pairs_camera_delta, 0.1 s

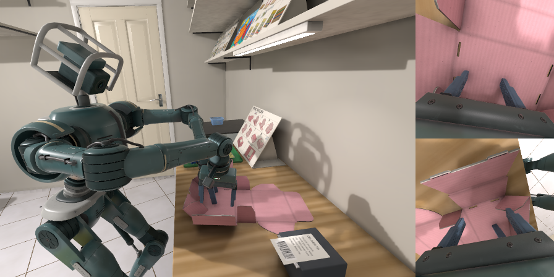R 31 206 697, -2 90 43, -99 -8 13, 91. L 29 234 859, 22 93 28, -9 31 -95, 71. Base. Camera 500, -5 -95 -30

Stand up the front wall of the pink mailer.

R: position x=+28 y=-14 z=-7 rotation rx=+0.7 ry=-0.9 rz=-6.9 | L: position x=+0 y=+14 z=+5 rotation rx=+0.3 ry=+0.4 rz=+0.6 grip=+1 | base forward=+0 left=+0 turn_left=+0.0
